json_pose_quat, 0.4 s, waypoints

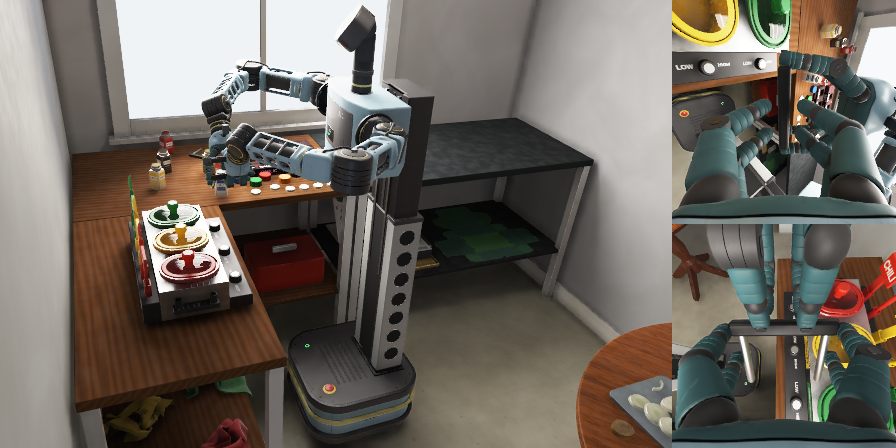R 454 6 283, 0 71 -71, 100 0 -1, 106, tips 18 -61 131, 19 62 131, -19 55 133, -19 -55 133. L 454 41 307, -1 -70 -71, 1 -71 70, 26, tips 18 21 131, 19 -21 131, -19 -21 131, -19 21 131. Base. Camera 775 1530 1013, -35 -80 -49, -93 37 6
{"right": {"position": [0.454, 0.006, 0.283], "rotation": [0.272, -0.656, -0.651, -0.269], "gripper": 0.106, "thumb": [0.018, -0.061, 0.131], "index": [0.019, 0.062, 0.131], "middle": [-0.019, 0.055, 0.133], "ring": [-0.019, -0.055, 0.133]}, "left": {"position": [0.454, 0.041, 0.307], "rotation": [0.381, 0.925, 0.002, -0.007], "gripper": 0.026, "thumb": [0.018, 0.021, 0.131], "index": [0.019, -0.021, 0.131], "middle": [-0.019, -0.021, 0.131], "ring": [-0.019, 0.021, 0.131]}, "base": [0.000, 0.000, 0.000]}

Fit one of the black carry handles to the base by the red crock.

{"right": {"position": [0.454, 0.005, 0.282], "rotation": [0.271, -0.656, -0.650, -0.269], "gripper": 0.092, "thumb": [0.019, -0.031, 0.135], "index": [0.019, 0.018, 0.133], "middle": [-0.019, 0.025, 0.134], "ring": [-0.019, -0.031, 0.135]}, "left": {"position": [0.453, 0.031, 0.298], "rotation": [0.382, 0.924, 0.002, -0.005]}}
